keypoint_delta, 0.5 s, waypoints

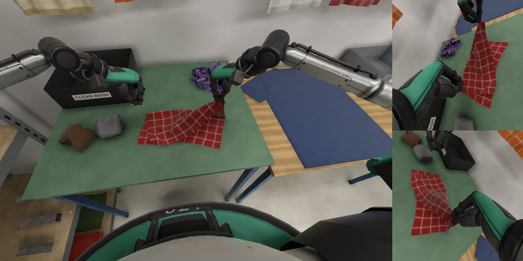R 78 373 392, 0 100 0, -75 0 66, 0, tips 15 41 125, 24 49 125, 6 53 126, -10 43 57, -21 41 52. L -194 371 372, 0 100 0, -70 0 -71, 0, tips 15 -42 124, 24 -50 125, 6 -51 125, -10 -40 63, -21 -40 58. Base. Head -9 54. Camera 1423, 0 83 56, 100 0 0

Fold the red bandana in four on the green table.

R500500500t501510497i499496499m500496498r500500500l501499501 L510523493481500482517500521t500519501i502480501m500482501r500500500l500500500 B500500500
